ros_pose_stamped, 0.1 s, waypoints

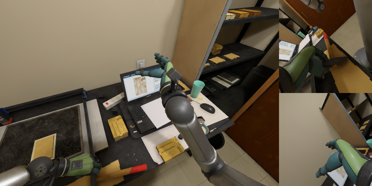R 530 -106 469, 79 60 -9, 61 -76 24, 96, tips 15 -12 123, 21 106 124, 4 106 125, -13 107 122, -28 104 102. L 304 181 53, 4 -15 -99, -13 98 -16, 18, tips 12 -29 124, 22 -62 125, 5 -63 126, -10 -43 56, -22 -42 51. Camera 132 -12 697, 72 -11 -68, -15 -99 0
right_pose: {position: {x: 0.5296, y: -0.1056, z: 0.4691}, orientation: {x: -0.667, y: -0.318, z: -0.660, w: 0.138}}
right_gripper: {position: 0.0960}
right_thumb: {thumb_x: 0.0149, thumb_y: -0.0120, thumb_z: 0.1231}
right_index: {index_x: 0.0211, index_y: 0.1056, index_z: 0.1242}
right_middle: {middle_x: 0.0039, middle_y: 0.1063, middle_z: 0.1253}
right_ring: {ring_x: -0.0126, ring_y: 0.1067, ring_z: 0.1216}
right_little: {little_x: -0.0281, little_y: 0.1044, little_z: 0.1022}
left_pose: {position: {x: 0.3036, y: 0.1809, z: 0.0530}, orientation: {x: -0.065, y: 0.995, z: -0.077, w: 0.014}}
left_gripper: {position: 0.0182}
left_thumb: {thumb_x: 0.0118, thumb_y: -0.0295, thumb_z: 0.1239}
left_index: {index_x: 0.0218, index_y: -0.0624, index_z: 0.1249}
left_middle: {middle_x: 0.0050, middle_y: -0.0630, middle_z: 0.1260}
left_ring: {ring_x: -0.0099, ring_y: -0.0428, ring_z: 0.0559}
left_little: {little_x: -0.0219, little_y: -0.0421, little_z: 0.0506}

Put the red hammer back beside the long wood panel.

right_pose: {position: {x: 0.5295, y: -0.1055, z: 0.4692}, orientation: {x: -0.667, y: -0.318, z: -0.660, w: 0.138}}
left_pose: {position: {x: 0.3099, y: 0.1821, z: 0.0410}, orientation: {x: -0.073, y: 0.994, z: -0.073, w: 0.032}}
left_gripper: {position: 0.0025}
left_thumb: {thumb_x: 0.0171, thumb_y: -0.0659, thumb_z: 0.1073}
left_index: {index_x: 0.0202, index_y: -0.0412, index_z: 0.1162}
left_middle: {middle_x: 0.0054, middle_y: -0.0440, middle_z: 0.1162}
left_ring: {ring_x: -0.0100, ring_y: -0.0430, ring_z: 0.0559}
left_little: {little_x: -0.0215, little_y: -0.0421, little_z: 0.0505}
